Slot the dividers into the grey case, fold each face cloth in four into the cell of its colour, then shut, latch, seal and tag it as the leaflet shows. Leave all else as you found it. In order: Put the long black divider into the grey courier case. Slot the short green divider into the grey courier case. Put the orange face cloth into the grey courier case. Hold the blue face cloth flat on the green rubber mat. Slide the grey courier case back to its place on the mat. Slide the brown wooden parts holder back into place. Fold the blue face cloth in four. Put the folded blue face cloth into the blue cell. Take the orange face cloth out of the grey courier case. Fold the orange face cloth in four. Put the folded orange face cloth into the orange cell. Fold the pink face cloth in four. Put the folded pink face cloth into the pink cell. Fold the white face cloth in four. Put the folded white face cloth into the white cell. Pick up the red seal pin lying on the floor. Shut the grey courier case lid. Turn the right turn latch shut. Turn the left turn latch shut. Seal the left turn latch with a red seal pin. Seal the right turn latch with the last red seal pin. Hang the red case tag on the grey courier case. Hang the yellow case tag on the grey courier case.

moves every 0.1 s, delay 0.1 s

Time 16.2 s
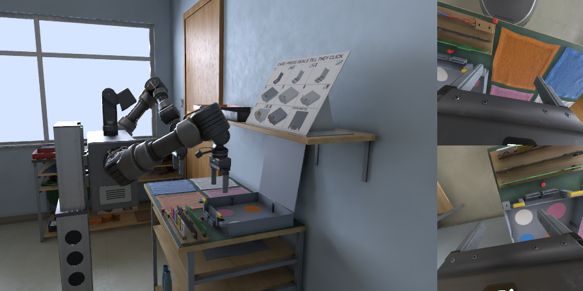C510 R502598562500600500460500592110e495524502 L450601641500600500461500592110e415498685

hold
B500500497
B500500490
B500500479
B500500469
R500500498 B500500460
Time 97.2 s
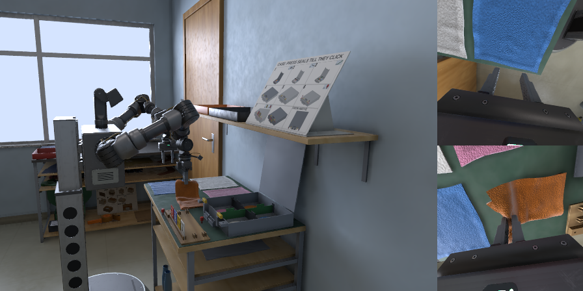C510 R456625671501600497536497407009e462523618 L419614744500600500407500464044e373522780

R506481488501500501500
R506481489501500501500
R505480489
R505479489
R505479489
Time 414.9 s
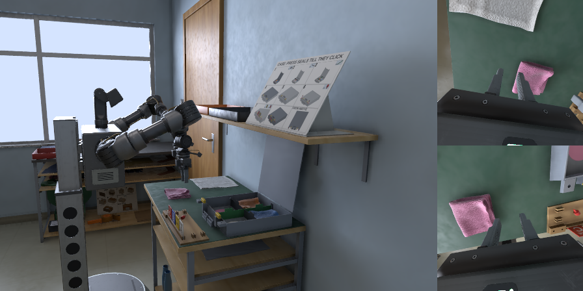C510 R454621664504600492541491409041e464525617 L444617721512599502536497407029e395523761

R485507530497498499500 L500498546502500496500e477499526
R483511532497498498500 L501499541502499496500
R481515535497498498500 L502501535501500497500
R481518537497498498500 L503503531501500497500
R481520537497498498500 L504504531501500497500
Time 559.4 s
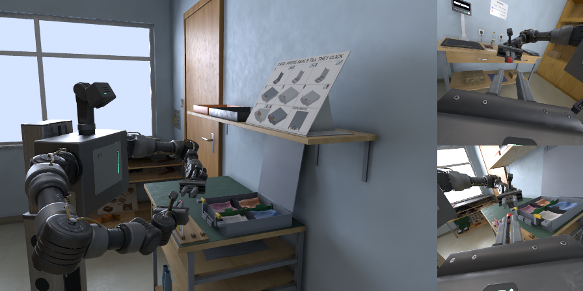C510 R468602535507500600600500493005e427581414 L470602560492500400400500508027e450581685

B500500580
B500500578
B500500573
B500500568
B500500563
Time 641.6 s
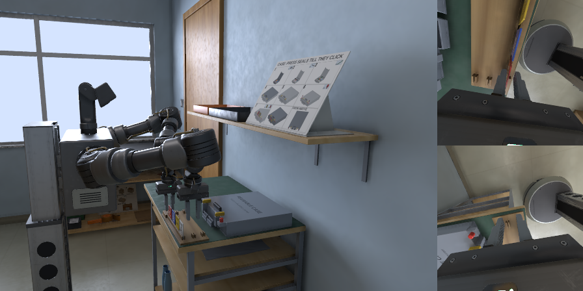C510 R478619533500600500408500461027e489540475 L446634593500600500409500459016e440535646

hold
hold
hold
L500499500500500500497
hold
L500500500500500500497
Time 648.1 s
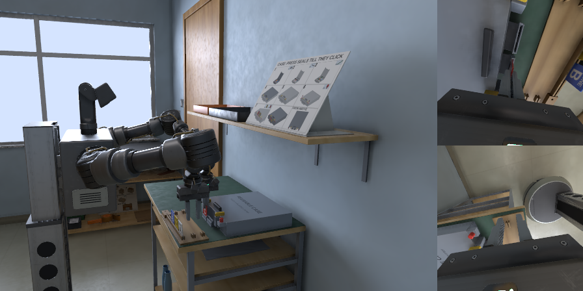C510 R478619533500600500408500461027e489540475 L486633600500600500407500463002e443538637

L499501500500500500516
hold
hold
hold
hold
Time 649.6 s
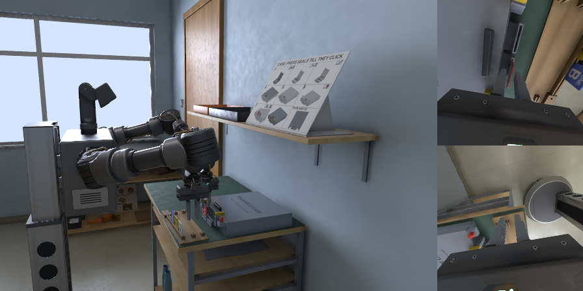C510 R477619533500600500408500461020e489538475 L486631600500600500407500463018e443537638

R496501506e500491508 L496477505
R495501508e500491511 L492479510
R494501510e501492512 L487483518
R493501511e501492513 L483488524
R493502511e501492515 L481490526500499500500
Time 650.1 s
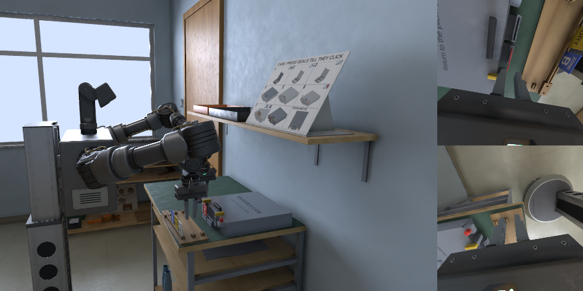C510 R475620537500600500408500461020e489534480 L482621605500600500407500463018e439530643

R493502511e500491515 L481491526
R494501511e500492515 L482491526
R494501511e500493515 L481491526
R494501511 L481491526500499500500
R493502511 L481492527
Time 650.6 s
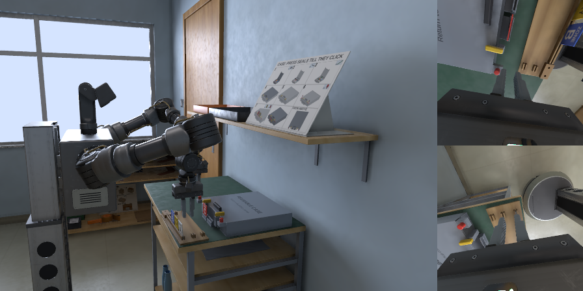C510 R471620543500600500408500461020e489530488 L472617618500600500408500462018e432525658

R493502512 L481493527
R492503512 L481494527
R492503514 L482494528
R492502514 L482495529
R492502515 L482496529500499501500e479495523
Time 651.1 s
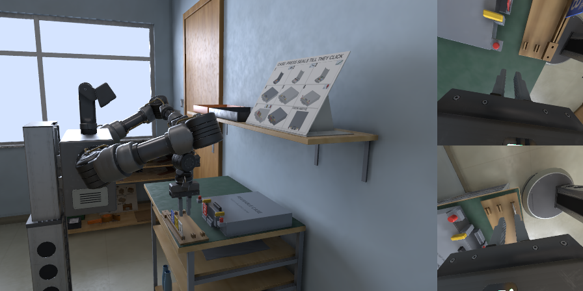C510 R468622549500600500408500461020e490530496 L462613633501600500408501461018e422522672

R492502515 L482497528e478495522
R492503515500499500500 L482497528e478496521
R492503514 L482497528
R491503515 L482496529
R491502515 L482496528
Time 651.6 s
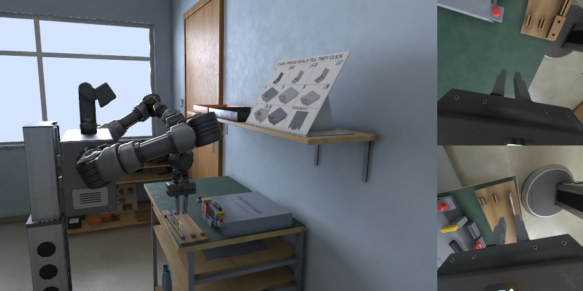C510 R463623557500600500408500460020e491531506 L453612648500600500408500461018e410520684

R492502515 L482496528
R493502514 L483496528
R493502513 L484497525
R494502511 L487498520
R496502507e498498509 L491498514
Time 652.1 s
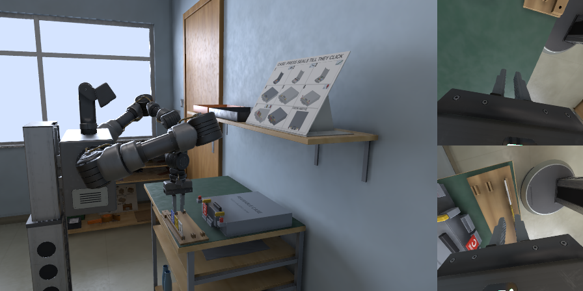C510 R459624564500600500408500460020e490531516 L444610661500600500408500461018e397520695

R497501504 L495498508
L497499504
hold
L500500500
hold
hold
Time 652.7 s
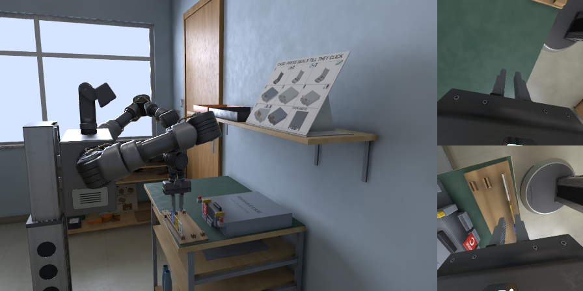C510 R458625566500600500408500460020e489531519 L442609665500600500408500461018e393521697

R500501500
R500503500
R500506499
R500508499
R500509499
R500510499
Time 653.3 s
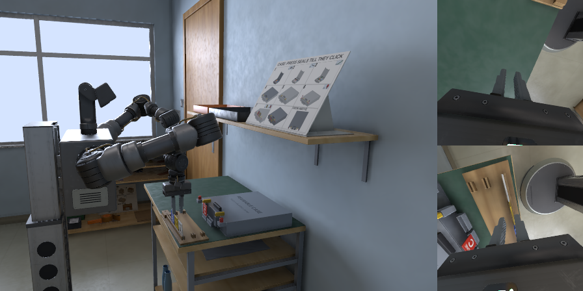C510 R458627566500600500408500460020e490534520 L442609665500600500408500461018e393521697

R499511499
R499512499
R500511500
R500509500
R500506499
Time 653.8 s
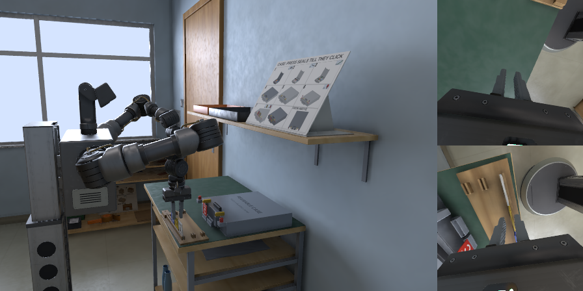C510 R458633565500600500408500460020e491538521 L442609665500600500408500461018e393521697

R500503499
hold
hold
R499500500500499500497
hold
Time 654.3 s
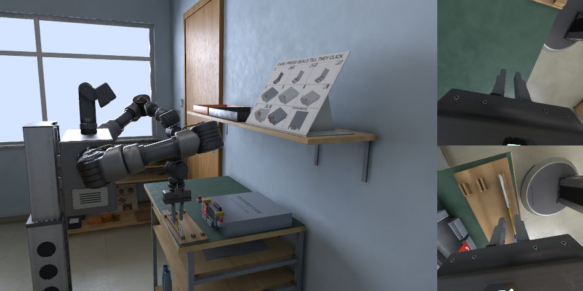C510 R458634565500600500408500460020e491539521 L442609665500600500408500461018e393521697

R500500500500500500497
hold
R500500500500500500497
hold
R500500500500500500497
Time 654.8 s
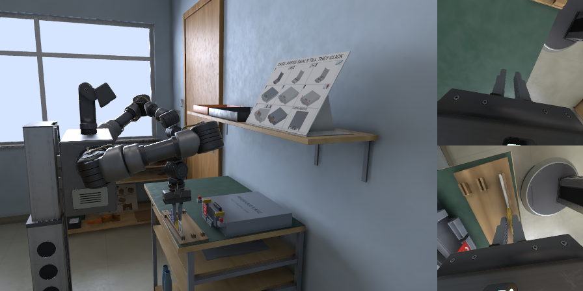C510 R458634565500600500409500459012e491539521 L442609665500600500408500461018e393521697

hold
R500500499500500500497
hold
R500500500
hold
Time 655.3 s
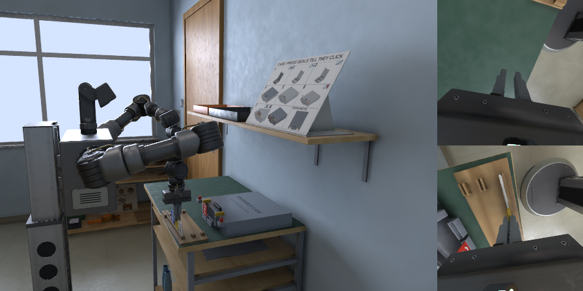C510 R458634565500600500409500459002e491539521 L442609665500600500408500461018e393521697

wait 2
R500498500
R500494500
R500489500
R501485500
R503483501
R506483503
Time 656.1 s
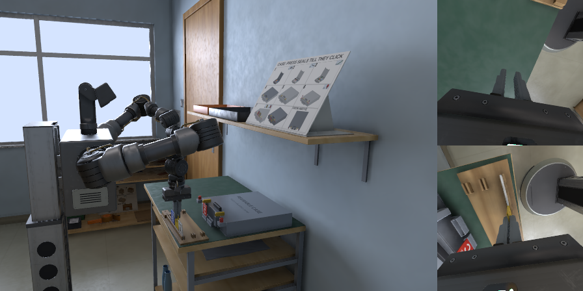C510 R458630565500600500409500459002e491536520 L442609665500600500408500461018e393521697

R511485506
R516489508
R519492510e498493497
R520494510
R521495511
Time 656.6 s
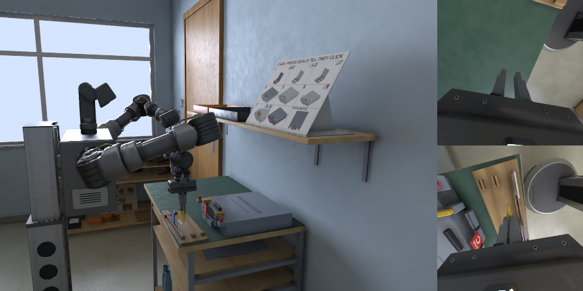C510 R465623569500600500409500459002e489531518 L442609665500600500408500461018e393521697

R521496511
R521498512500501500500
R520499512
R520500512501502499500
R521500512
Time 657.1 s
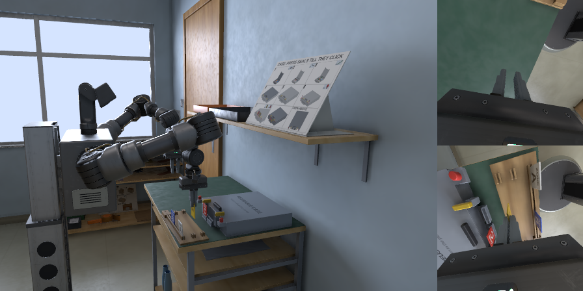C510 R475622575499600500408499460002e489531519 L442609665500600500408500461018e393521697

R521501512
R521501512500501500500
R520502512500502500500
R519503511e498501511
R516505509
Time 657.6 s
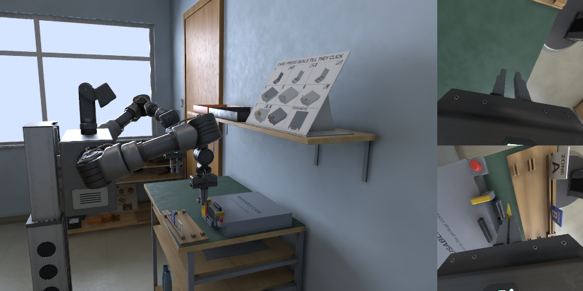C510 R487623582500600500407500463002e489533524 L442609665500600500408500461018e393521697

R512506506
R508507504
R505505502
hold
R500501500
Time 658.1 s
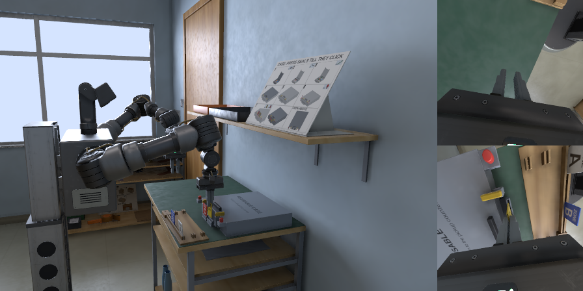C510 R492626584500600500407500463002e489535526 L442609665500600500408500461018e393521697

hold
hold
hold
R500500499
R500502498
R500504497
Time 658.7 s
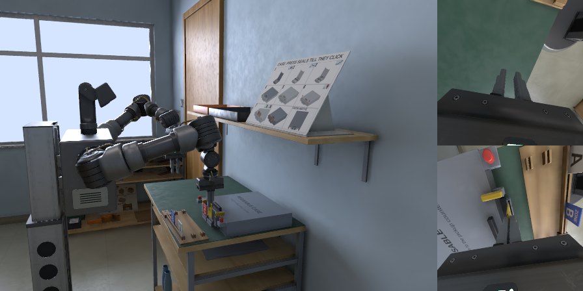C510 R492626584500600501407500463002e489535526 L442609665500600500408500461018e393521697

R500505498
R500505499
R500505500
R500505500
R500506500
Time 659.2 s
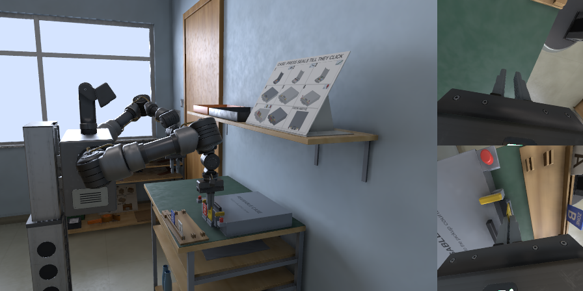C510 R492629583500600501407500463002e490537526 L442609665500600500408500461018e393521697

R500506500
R500505500
R500505500
R499505500
R499505500
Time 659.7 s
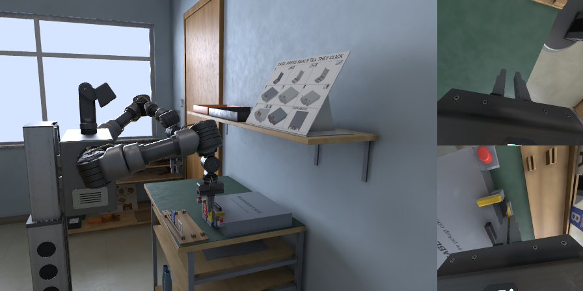C510 R492632583500600501407500463002e490539526 L442609665500600500408500461018e393521697

R500505500
R500505500
hold
hold
R500500500
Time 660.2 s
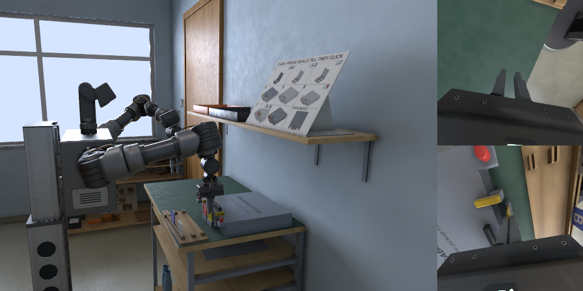C510 R492633584500600501407500463002e491540526 L442609665500600500408500461018e393521697

hold
hold
hold
hold
hold
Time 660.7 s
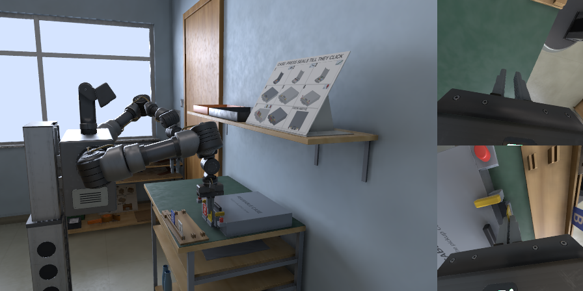C510 R492633584500600500407500463002e491540527 L442609665500600500408500461018e393521697

hold
hold
R500500499500500500516
hold
hold
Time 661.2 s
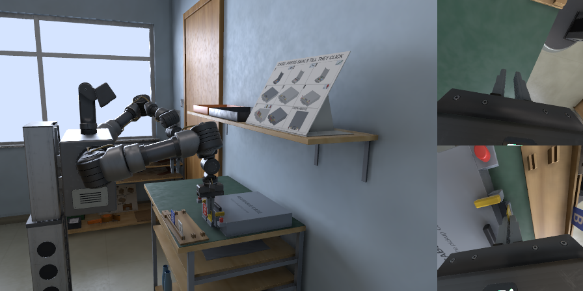C510 R492633583500600500407500463018e491540526 L442609665500600500408500461018e393521697

hold
hold
hold
hold
hold
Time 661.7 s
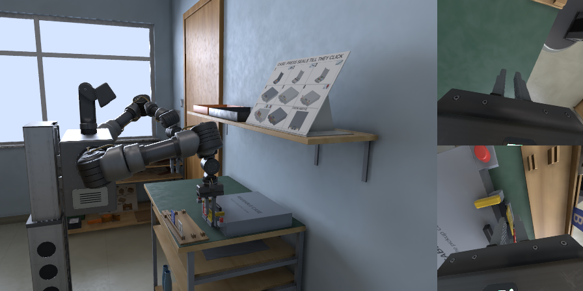C510 R492634583500600500407500463018e491541526 L442609665500600500408500461018e393521697

hold
R500498500
R500495500
R500492500
R499488500
R499484500
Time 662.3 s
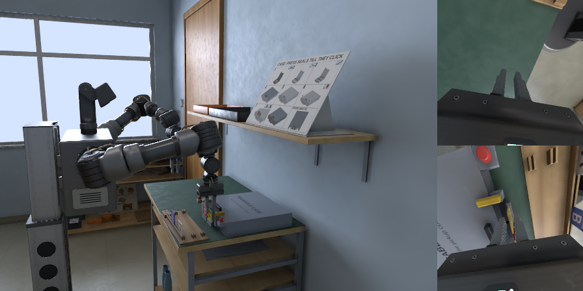C510 R492631583500600500407500463018e490539526 L442609665500600500408500461018e393521697

R500482500
R500484500
R500486500
R500490500
R500494500
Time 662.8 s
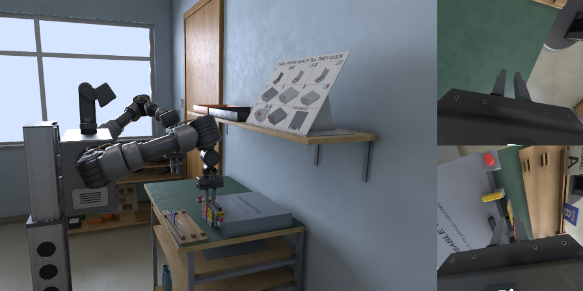C510 R492623583500600501407500463018e489534525 L442609665500600500408500461018e393521697

hold
hold
hold
R499499497500500500540 L499500500500500500540
R498497494500500500540 L498499500500500500540
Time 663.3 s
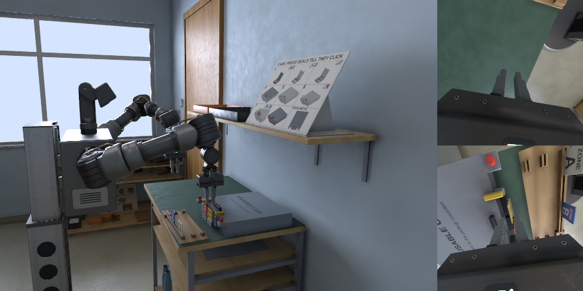C510 R492622583500600500407500463018e489533525 L442609665500600500408500461018e393521697

R496495488500500500540 L496499499500500500540
R494493483500500500540e498486486 L494498499500500500540
R492491478500499500540e496480482 L492498499500500500540
R490489474500499500540e497483477 L490498499500500500540
R489489473499499500540e498488474 L490498499500500500540
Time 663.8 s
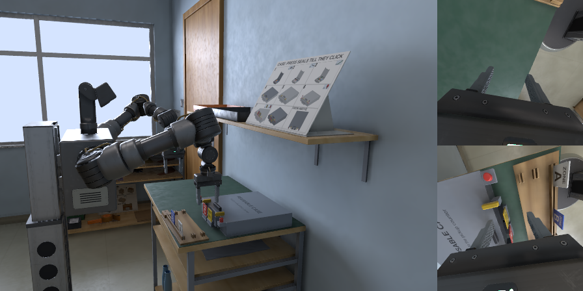C510 R489619575500600500407500462077e488528519 L439609664500600500408500461075e392520698

R490489472e499492474 L491498498500500500527
R490489472e498491473 L491498498
R491489472500499500500e497491472 L490499499
R491491473e497492472 L489499499
R490491473500500499500 L490498499
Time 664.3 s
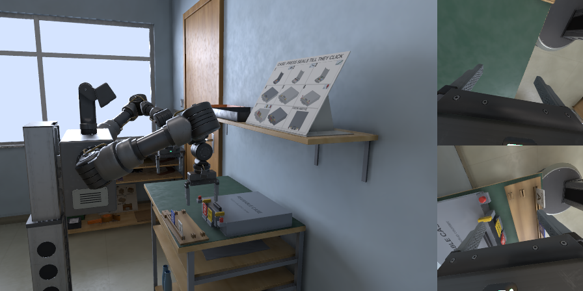C510 R484613561501600500408501461110e487523504 L434608664500600500408500461109e388520699

R490491472501500498500 L490498499
R491492471501500498500 L490498499
R491492472501500498500 L490498499
R491492473 L490498499
R492493476500500498500 L491499499
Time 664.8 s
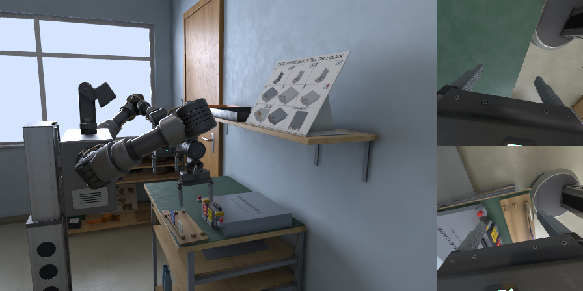C510 R479609546504600502408505461110e485520489 L429607663500600500408500461109e384520701

R493494480 L493499500
R495496486500500499500 L495499500
R497497491 L497499500
hold
R500500499500500500500
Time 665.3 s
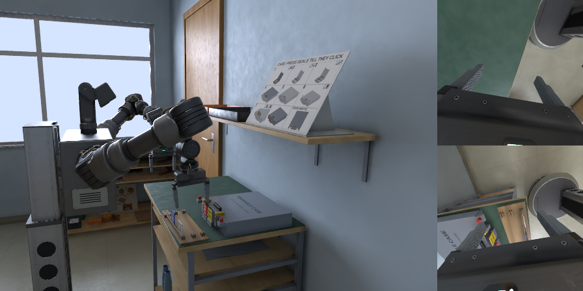C510 R477606538506600502408507461110e482519479 L426607663500600500408500461109e381520702

hold
hold
hold
hold
hold
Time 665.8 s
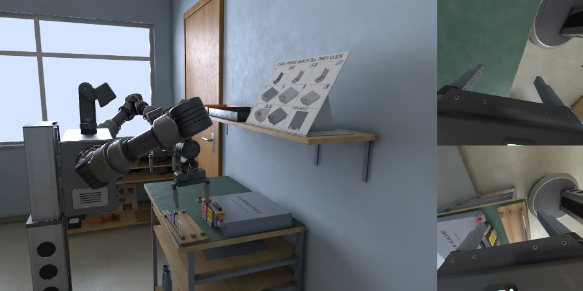C510 R477607538507600502408507461110e482519479 L426607663500600500408500461109e382520702

hold
hold
hold
hold
hold
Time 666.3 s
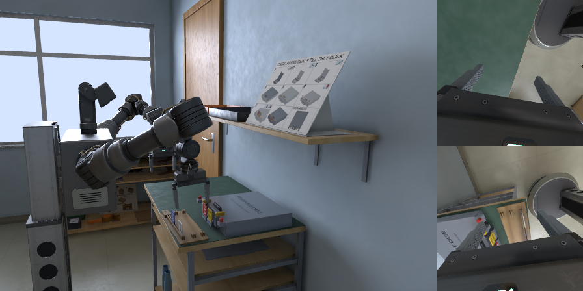C510 R477607538507600502408507461110e482519479 L426607663500600500408500461109e382520702

done
